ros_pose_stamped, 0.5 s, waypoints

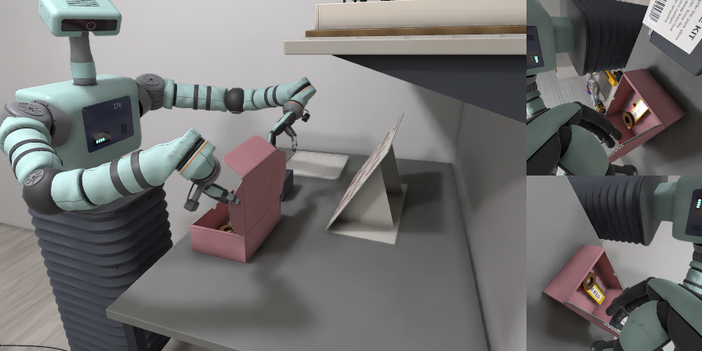R 575 -161 209, 47 54 -70, -85 48 -21, 32, tips 13 17 104, 18 62 106, 4 61 106. L 578 192 209, 47 -55 -69, 86 46 21, 32, tips 12 -17 104, 18 -62 105, 3 -62 105. Base. Camera 951 -812 578, -38 84 -39, 92 40 -3
right_pose: {position: {x: 0.5755, y: -0.1615, z: 0.2090}, orientation: {x: -0.500, y: 0.773, z: 0.107, w: 0.374}}
right_gripper: {position: 0.0321}
right_thumb: {thumb_x: 0.0126, thumb_y: 0.0167, thumb_z: 0.1043}
right_index: {index_x: 0.0180, index_y: 0.0615, index_z: 0.1056}
right_middle: {middle_x: 0.0039, middle_y: 0.0612, middle_z: 0.1056}
left_pose: {position: {x: 0.5781, y: 0.1918, z: 0.2092}, orientation: {x: 0.508, y: 0.767, z: -0.109, w: 0.376}}
left_gripper: {position: 0.0323}
left_thumb: {thumb_x: 0.0123, thumb_y: -0.0169, thumb_z: 0.1041}
left_index: {index_x: 0.0177, index_y: -0.0618, index_z: 0.1051}
left_middle: {middle_x: 0.0035, middle_y: -0.0619, middle_z: 0.1048}
base: {forward: 0.0000, left: 0.0000, turn_left: 0.000}

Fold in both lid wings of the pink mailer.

right_pose: {position: {x: 0.5767, y: -0.1463, z: 0.1901}, orientation: {x: -0.503, y: 0.770, z: 0.105, w: 0.378}}
right_gripper: {position: 0.0322}
right_thumb: {thumb_x: 0.0128, thumb_y: 0.0173, thumb_z: 0.1051}
right_index: {index_x: 0.0180, index_y: 0.0616, index_z: 0.1056}
left_pose: {position: {x: 0.5768, y: 0.1790, z: 0.1905}, orientation: {x: 0.505, y: 0.769, z: -0.109, w: 0.375}}
left_gripper: {position: 0.0327}
left_thumb: {thumb_x: 0.0122, thumb_y: -0.0167, thumb_z: 0.1041}
left_index: {index_x: 0.0177, index_y: -0.0620, index_z: 0.1051}
left_middle: {middle_x: 0.0035, middle_y: -0.0620, middle_z: 0.1048}
base: {forward: -0.0001, left: -0.0002, turn_left: 0.000}
